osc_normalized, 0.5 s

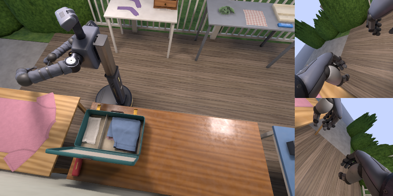R 508 58 192, 13 -21 -97, 99 -7 15, 20, tips 15 29 124, 21 64 125, 4 64 125, -13 65 121, -27 67 109. L 616 216 193, 6 0 -100, -70 71 -4, 20, tips 15 -29 124, 21 -64 125, 4 -65 125, -13 -65 122, -28 -67 109. Base. Camera -647 897 1392, 8 -46 -88, -99 -17 0

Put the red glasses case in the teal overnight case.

[0.002, 0.002, -0.002, 0.000, 0.000, 0.000, 0.58, 0.000, 0.000, 0.000, 0.000, 0.000, 0.000, 0.000, 0.000, 0.000, 0.000, 0.000, 0.000, 0.000, 0.000, 0.000, 0.001, 0.005, 0.001, 0.000, 0.000, 0.000, 0.57, 0.000, 0.000, 0.000, 0.000, 0.000, 0.000, 0.000, 0.000, 0.000, 0.000, 0.000, 0.000, 0.000, 0.000, 0.000, 0.357, 0.049, 0.442]
